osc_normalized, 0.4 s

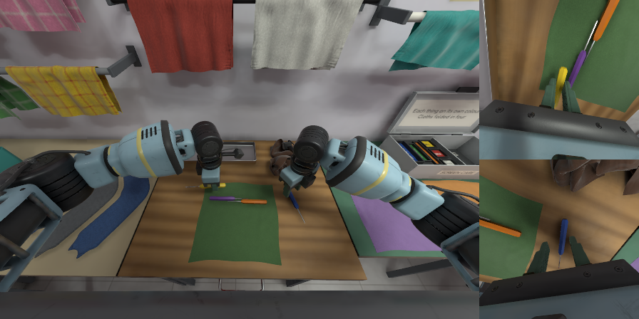R 482 -177 832, -1 -2 -100, 53 -85 1, 40. L 504 84 830, 0 1 -100, -100 -6 0, 14. Base. Head 0 48. Camera 193 0 1309, 67 0 -74, 0 -100 0

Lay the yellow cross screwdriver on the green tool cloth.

[0.032, -0.052, 0.003, -0.003, 0.003, -0.289, 0.27, -0.207, -0.224, 0.009, 0.001, 0.006, -0.048, 0.82, 0.000, 0.000, 0.000, 0.000, 0.000]
